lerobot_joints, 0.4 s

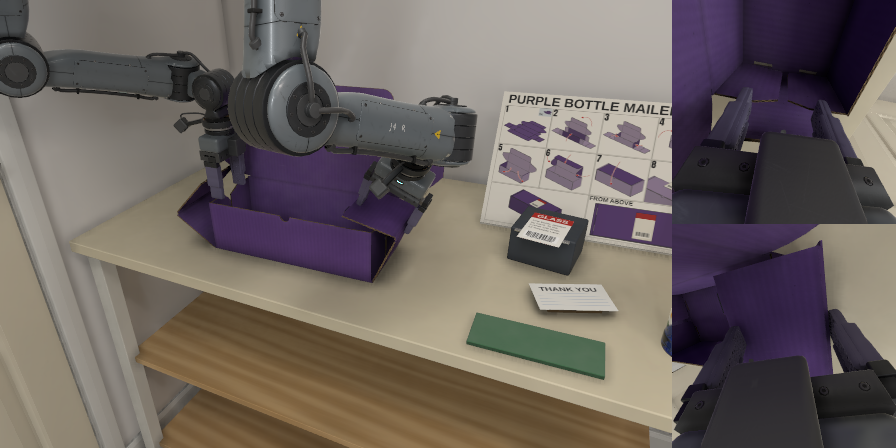R joints -19 0 25 95 -67 -50 40, 305 -241 122, 26 40 -88, 4 -91 -41, 94. L joints -6 16 -29 95 -52 -77 -6, 292 122 117, 1 1 -100, -100 -4 -1, 68. Torso joints 762. Base. Camera -510 -564 567, 78 41 -47, 45 -89 -3
{"right_j1.pos": -19.4, "right_j2.pos": -0.1, "right_j3.pos": 24.6, "right_j4.pos": 94.9, "right_j5.pos": -66.8, "right_j6.pos": -50.3, "right_j7.pos": 40.4, "right_grip.pos": 100, "left_j1.pos": -5.6, "left_j2.pos": 16.0, "left_j3.pos": -28.8, "left_j4.pos": 94.8, "left_j5.pos": -52.1, "left_j6.pos": -76.6, "left_j7.pos": -5.7, "left_grip.pos": 72, "t1.pos": 761.9, "forward.pos": 0.0, "left.pos": 0.0, "turn_left.pos": 0.0}

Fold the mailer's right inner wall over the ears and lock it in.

{"right_j1.pos": -24.7, "right_j2.pos": -2.1, "right_j3.pos": 14.4, "right_j4.pos": 100.8, "right_j5.pos": -47.0, "right_j6.pos": -55.5, "right_j7.pos": 30.3, "right_grip.pos": 100, "left_j1.pos": -5.4, "left_j2.pos": 16.3, "left_j3.pos": -29.7, "left_j4.pos": 93.6, "left_j5.pos": -51.3, "left_j6.pos": -75.8, "left_j7.pos": -5.9, "left_grip.pos": 72, "t1.pos": 761.1, "forward.pos": -0.2, "left.pos": 0.1, "turn_left.pos": 0.0}
